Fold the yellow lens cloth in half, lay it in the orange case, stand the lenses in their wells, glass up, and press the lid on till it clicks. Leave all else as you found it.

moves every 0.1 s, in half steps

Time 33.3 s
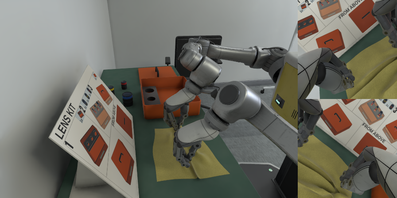C529 R522607387502600500401502484000t517543635i525553635m507554635r489555632e560557477 L525607348502600500600498502000t518454635i526444636m507445635r489445631e593572271

Ri500503500
hold
Ri501502500
Ri501502500
hold
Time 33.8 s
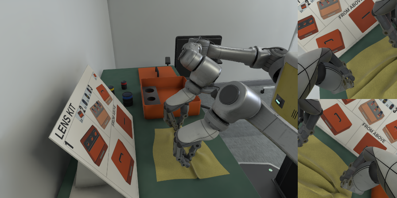C529 R522607387502600500401502484000t517543635i525553635m507554635r489555632e560557477 L525607348502600500600498502000t518454635i526444636m507445635r489445631e593572271

Ri501503500
hold
Rt501502499
hold
Rt501503499i500503500
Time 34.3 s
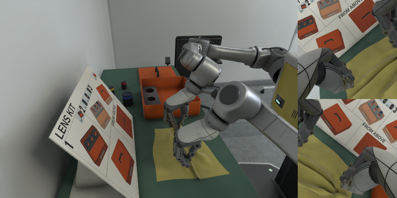C529 R522607387502600500401502484000t517543634i525553635m507554635r489555632e560557477 L525607348502600500600498502000t518454635i526444636m507445635r489445631e593572271

Ri500502500m500499500
Rt501504499i500502500
Ri501502500
Ri501502500
hold
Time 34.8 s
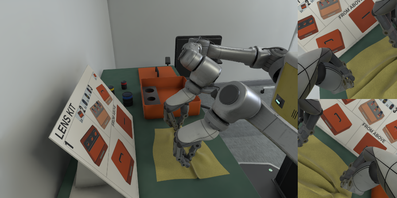C529 R522607387502600500401502484000t517543634i525553635m507554635r489555632e560557477 L525607348502600500600498502000t518454635i526444636m507445635r489445631e593572271

Rt501503499i501503500
Ri500503500
Ri500503500
Ri500503500
Ri501502500
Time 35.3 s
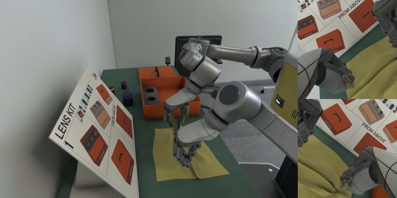C529 R522607387502600500401502484000t517543634i525553635m507554635r489555632e560557477 L525607348502600500600498502000t518454635i526444636m507445635r489445631e593572271

Rt501504499i501502500
Ri501502500
Ri501503500
Rt501503499i501503500
hold
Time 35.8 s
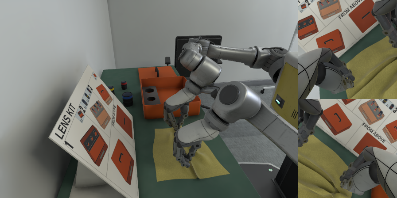C529 R522607387502600500401502484000t517543634i525553635m507554635r489555632e560557477 L525607348502600500600498502000t518454635i526444636m507445635r489445631e593572271

hold
Ri500503500
Ri500503500
Ri500503500
Rt501504499i501502500
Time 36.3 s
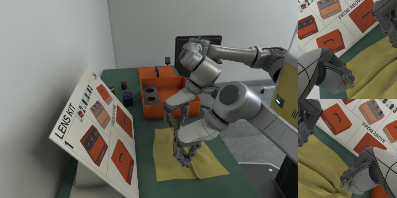C529 R522607387502600500401502484000t517543634i525553635m507554635r489555632e560557477 L525607348502600500600498502000t518454635i526444636m507445635r489445631e593572271

Ri501502500
Ri501502500
Rt501503499i501503500
Ri501503500
hold
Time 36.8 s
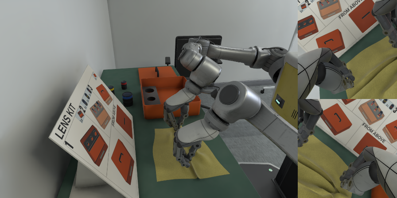C529 R522607387502600500401502484000t517543634i525553635m507554635r489555632e560557477 L525607348502600500600498502000t518454635i526444636m507445635r489445631e593572271

Ri500503500
Ri500503500
Ri500503500
Rt501504499i501502500
Rt501504498m500500499
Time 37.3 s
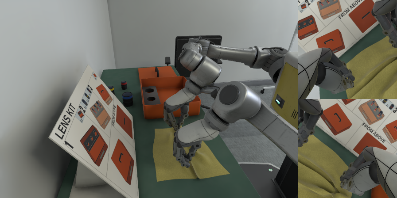C529 R522607387502600500401502484000t517543634i525553635m507554635r489555632e560557477 L525607348502600500600498502000t518454635i526444636m507445635r489445631e593572271

Ri501502500
hold
Rt501504499i500502500
Ri500502500
hold
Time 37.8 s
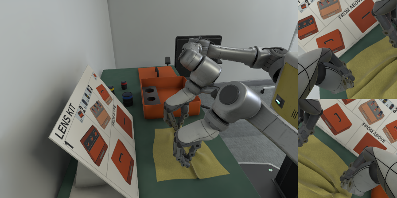C529 R522607387502600500401502484000t517543634i525553635m507554635r489555632e560557477 L525607348502600500600498502000t518454635i526444636m507445635r489445631e593572271

hold
hold
Ri501503500
Ri501503500
Ri501503500
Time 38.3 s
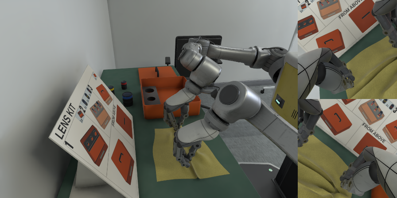C529 R522607387502600500401502484000t517543634i525553635m507554635r489555632e560557477 L525607348502600500600498502000t518454635i526444636m507445635r489445631e593572271

Ri501503500
Ri501503500
Ri501503500
Ri501503500
Ri500503500
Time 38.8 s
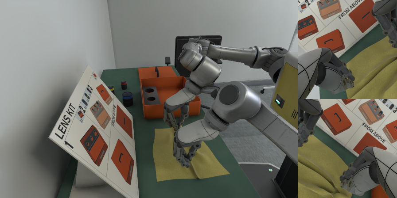C529 R522607387502600500401502484000t517543634i526553635m507554635r489555632e560557477 L525607348502600500600498502000t518454635i526444636m507445635r489445631e593572271

Ri500503500
Ri501503500
Ri501502500
hold
hold
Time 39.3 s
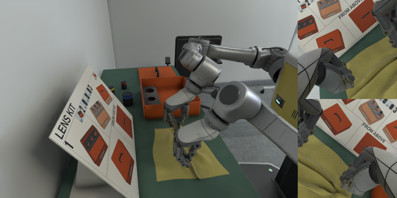C529 R522607387502600500401502484000t517543634i525553635m507554635r489555632e560557477 L525607348502600500600498502000t518454635i526444636m507445635r489445631e593572271

hold
Ri501503500
Ri501503500
Ri501503500
Ri500503500
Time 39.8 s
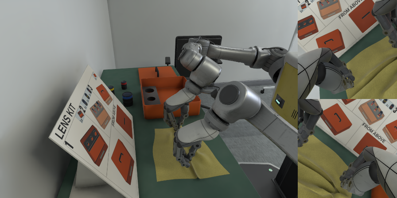C529 R522607387502600500401502484000t517543634i526553635m507554635r489555632e560557477 L525607348502600500600498502000t518454635i526444636m507445635r489445631e593572271

Ri500503500
Ri500503500
Ri501503500
Ri501503500
Ri501503500
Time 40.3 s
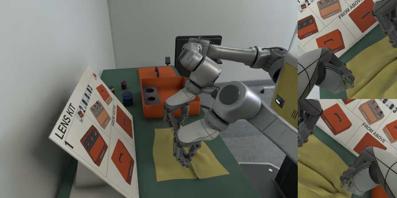C529 R522607387502600500401502484000t517543634i525554635m507554635r489555632e560557477 L525607348502600500600498502000t518454635i526444636m507445635r489445631e593572271

Ri501503500
Ri501503500
Ri501503500
Rt501503499i501503500
Ri501503500
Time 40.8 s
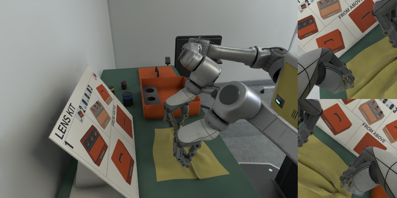C529 R522607387502600500401502484000t517543634i526554635m507554635r489555632e560557477 L525607348502600500600498502000t518454635i526444636m507445635r489445631e593572271

Ri501503500
Ri500503500
Ri500503500
Ri501503500
Ri501502500
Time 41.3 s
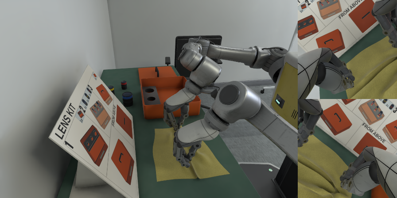C529 R522607387502600500401502484000t517543634i525554635m507554635r489555632e560557477 L525607348502600500600498502000t518454635i526444636m507445635r489445631e593572271

hold
hold
hold
Ri501505501
Rt500502499i502507501 Lt500498499i499502499m499500500r500499500
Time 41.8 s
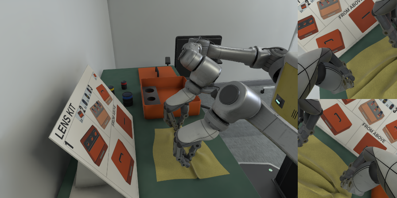C529 R522607387502600500401502484000t517543634i526554636m507554635r489555632e560557477 L525607348502600500600498502000t518454635i526444636m507445635r489445631e593572271

Rt500500499i502506501m500502501r500502500 L503498502t500500499i499501499m500499500
R503500502t499494500i501509501m500507501r500506500 Lt499505500i500496500m500495501r500495500
R506500502t499495500i501507500m500504500r500503500 L504500501t500503500i500498500m500497500r500498500
Rt499494501i501511501m500506500r500505500 L506500502t499505500i500496500m500495500r500495500
R506500502t500498500i500507500m500502500r500502500 L506500502t500501500i500499500m500498500r500498500
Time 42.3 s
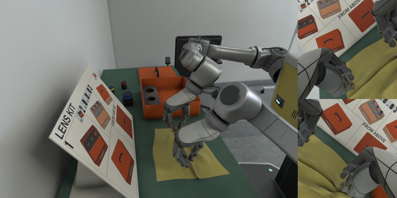C529 R522607387502600500401502484008t516538634i527563637m507560635r489561631e560557478 L526607348502600500600498502002t517459634i525440635m507441635r489440631e594572271

Rt499496500i499505499m500505500r500505500 Lt499504500i500496500m500495500r500495500
R505500504t500498500i499500499 L504500501499500502500t500502500i500498500m500498500r500498500
R505500504499500502500t499496500i499503499m500506500r500506500 L506500502t499505500i500495500m500495500r500495500
R506500502t500498501i499502500m500503501r500503500 L506500502t500501500i500499500m500499500r500499500
R506500502t499495500i500505499m500505500r500506500 L506500502t499504500i500496500m500496500r500496500
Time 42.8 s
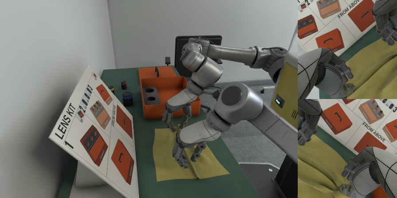C529 R523608387501600500401501484017t516533634i525568636m507567636r489567631e560557478 L527608348502600499600498502011t516463634i525436635m507436635r489436631e594573271

R504500501t500498500i500502500m500502500r500502500 L506500502502500501500t500501500i500498500m500499500r500499500
R504500501t499496500i500504500m500505500r500505500 Lt499505500i500495500m500495500r500495500
R506500502t500499500i500501500m500502500r500502500 L504498501t500501500i500499500m500499500r500499500
Rt499496500i500504500m500505500r500505500 L504500501t499504500i500496500m500496500r500496500
R505500504t500499500i500501500m500501500r500501500 L506500502499500502500t500501500i500499500m500499500r500499500
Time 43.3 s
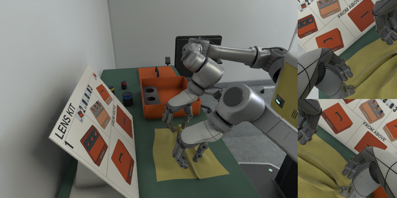C529 R524608387501600500401501484027t515529634i525572635m507572635r489573631e560558478 L527608348501600500600499502019t516467634i525432635m507432635r489431631e595573271

R506500502t499496500i500504500m500504500r500504500 L506500502t499505500i500495500m500495500r500495500
R506500502t500499500i500501500m500501500r500501500 L506500499t500501500i500499500m500499500r500499500
R506500502500500503500t499496500i500505500m500505500r500504500 L506500499t499504500i500496500m500496500r500496500
Rt500499500i500501500m500501500r500501500 L506500502t500501500i500499500m500499500r500499500
R504500501t499496500i500504500m500504500r500504500 Lt499505500i500496500m500495500r500495500
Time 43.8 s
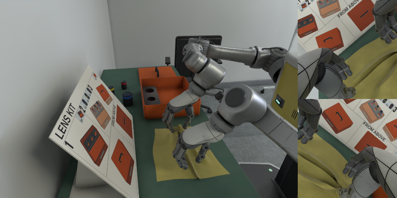C529 R525609387500600500401500484034t515526634i525576636m507576635r489576632e560557478 L528609348501600500600499502027t515471634i525428635m507428635r489427631e595573270

R506502502t500498500i500501500m500501500r500501500 L506500502t500501500i500499500m500499500r500499500
R506504502t499495500i500504500m500504500r500504500 L504502501t499504500i500496500m500496500r500496500
R505504504t500499500i500501500m500501500r500501500 L504504501t500501500i500499500m500499500r500499500
R503510502t499496500i500504500m500504500r500504500 L503510502t499504500i500496500m500496500r500496500
R503516502t499494500i500506500m500506500r500506500 L503516502t499507500i500493500m500494500r500494500
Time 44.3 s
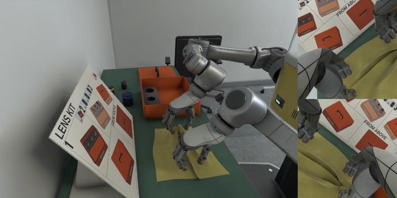C529 R526611387500600500401500484043t514521634i525580636m507580635r489581632e560558479 L529611348501600500600499502036t514475634i525423635m507423635r489423631e596574270

R503518500t498491500i500510500m500510500r500510500 L503518502500500503500t498510500i500490500m500490500r500490500
R502514501t499492500 L504514501t498511500i500489500m500489500r500489500
L502506501t499508500i500492500m500492500r500492500
R503500502 L502502501
hold
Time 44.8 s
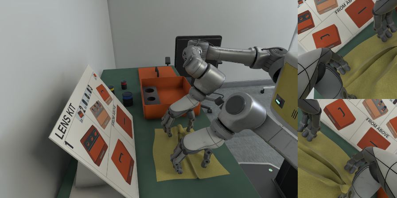C529 R526614387500600500401500484060t512513634i525589636m507589635r489590632e559560479 L529614348500600500600500502060t512487634i525411635m507411635r489410631e596576270

hold
hold
R502502501
R502504501 L502500501
R502504501 L502502501
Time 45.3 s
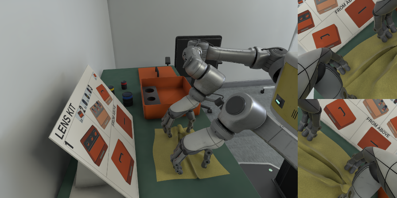C529 R526614387500600500401500484061t512512634i525589636m507589635r489590632e559560479 L529614348500600500600500502061t512487634i525410635m507411635r489410631e596576269

R502504501
R503504502
R503504502 L503500502
R502504501 L503502502
R502504501
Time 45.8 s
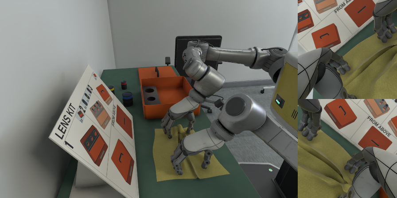C529 R526616387500600500401500484060t512512634i525589636m507589635r489590632e559561479 L529615348500600500600500502061t512487634i525410635m507411635r489410631e596576269

R502506501 L502500501
Rm499501500
Ri499501500 L500500503
hold
Rm500502501
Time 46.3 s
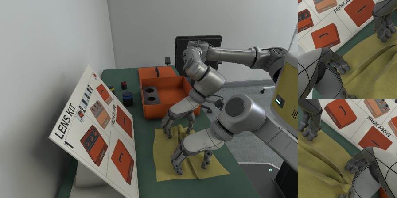C529 R526616387500600500401500484061t512512634i525589635m506589635r489590632e559561479 L529615348500600500600500502061t512487634i525410635m507411635r489410631e596577270

Ri500502500
L502498501
L502500501
L502502501
L502502501
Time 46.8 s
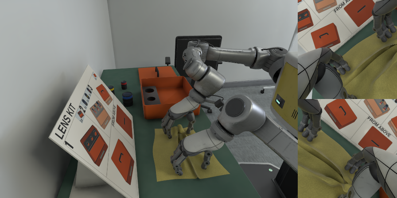C529 R526616387499600500401500484061t512512634i525590635m506589635r489590632e559561479 L529616348499600500600501502061t512487634i525410635m507411635r489410631e596577269

hold
Rm500503501 L502502501
Lt500501500
Rt500499500 Lm499499500
hold
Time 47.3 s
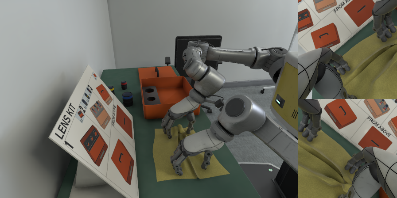C529 R526616387499600500401499484061t512512634i525590635m506589635r489590632e559561479 L529616348499600500600501501061t512488634i525410635m506411635r489410631e596577269

hold
hold
R502504501 L502502501498500499500
R500502503498500499500t500502500i500499500m500500501r500498500 Lt500499500i500502500m500501501r500502500
Rt500504500i500498500m500499500r500496500 Lt500496500m500501500r500504500
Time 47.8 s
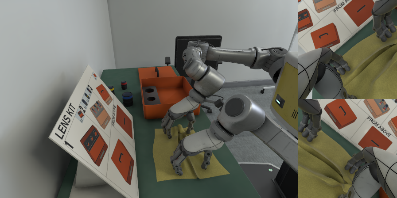C529 R525616387500600500401500484060t512513634i525590635m507589635r489589632e559561479 L529616348500600500600500501061t512488634i525411635m506411635r489411632e596577270

Rt501514499i500492500m500497500r500495500 Lt501485499i499508500m500504500r500505500
Rt502527496i499485499m500492499r500496500 L502504501500500497500t502472495i499516498m500508499r500504500
Rt504539490i499478496m500487498r500496500 Lt504460489i498524496m500513498r500504500
R503502502500500497500t503532489i499479495m500485497r500494500 Lt503468489i498525495m500513497r500506500
Rt500515496i499485497m500489499r500492500 L504502501t500486496i499516497m500511499r500508500
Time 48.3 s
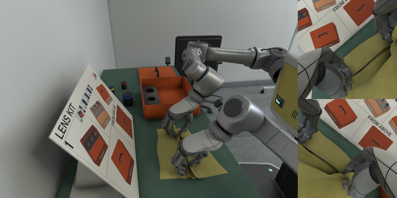C529 R525616387501600499401501484004t519551625i524567632m507575633r489581632e559562479 L529616348501600500600499501002t520448625i523435632m506424633r489419632e596577270

Rt497497503i500496500r500490500 Lt495528508i501488503m500498502r500502500
Rt496489506i500500501m500497501r500490500 Lt494534509i502483504m501493503
Rt497489505i501501501m500498501r500491500 Lt495529506m501491503
Rt497491504i501503502 Lt498510502i501490502m501492503
Rt498494502m500499501r500497500 L502498501t500501500i501492501
